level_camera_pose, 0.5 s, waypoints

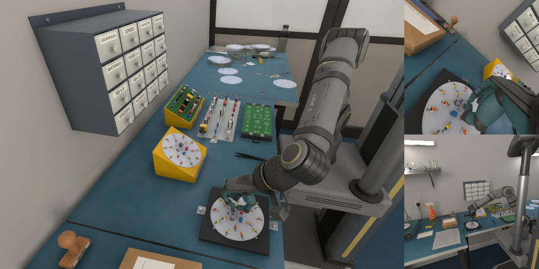R 84 449 332, -1 100 0, -86 0 52, 0, tips 14 28 91, 16 44 92, 6 37 59. Base. Camera 488, 1 58 82, 100 -1 0
R521612333499600500414500552000t500500500i500500500m500500500 B500500500

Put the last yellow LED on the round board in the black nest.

R535615338500600500414500550000t501502499i500498499m500500499
